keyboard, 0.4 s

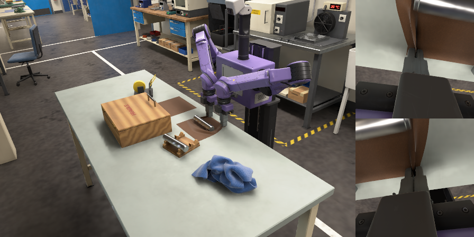R 118 751 1382, 0 100 0, -50 0 86, 6. L 182 751 1272, 0 100 0, -50 0 87, 2. Base. Camera 1644, -4 48 87, 100 8 0

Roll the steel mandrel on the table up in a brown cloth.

R> d1 s2 x1 L> a1 w2 z3
